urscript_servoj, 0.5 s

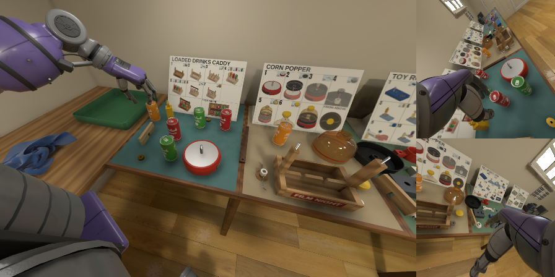R joints 123 84 -71 129 -106 86 -126, 449 -320 269, 1 0 -100, 98 -17 0, 96, tips 15 -12 123, 21 106 124, 4 106 125, -13 107 122. L joints 127 108 -82 99 115 -75 -56, 368 509 232, 12 12 -99, -72 70 0, 32, tips 15 -23 124, 24 -71 126, 6 -71 125, -10 -40 66. Torso joints 377. Base. Head 38 45. Camera 166 51 479, 56 44 -70, 62 -78 0
servoj([2.1545, 1.4577, -1.2366, 2.2510, -1.8525, 1.4924, -2.1938]) # right
rq_move(0) # right
set_thumb([0.015, -0.012, 0.123]) # right
set_index([0.021, 0.106, 0.124]) # right
set_middle([0.004, 0.106, 0.125]) # right
set_ring([-0.013, 0.107, 0.122]) # right
servoj([2.2187, 1.8806, -1.4384, 1.7340, 2.0014, -1.3021, -0.9836]) # left
rq_move(169) # left
set_thumb([0.015, -0.023, 0.124]) # left
set_index([0.024, -0.071, 0.126]) # left
set_middle([0.006, -0.071, 0.125]) # left
set_ring([-0.010, -0.040, 0.066]) # left
set_torso([0.377])
set_base([0.000, 0.000, 0.0000])
set_head([0.6713, 0.7803])

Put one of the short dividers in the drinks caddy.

servoj([2.1588, 1.4559, -1.2331, 2.2492, -1.8491, 1.4977, -2.1955]) # right
servoj([2.1953, 1.8480, -1.7114, 1.4145, 2.1873, -1.2861, -1.6103]) # left
rq_move(170) # left
set_thumb([0.015, -0.023, 0.125]) # left
set_index([0.024, -0.071, 0.125]) # left
set_middle([0.006, -0.070, 0.125]) # left
set_torso([0.375])
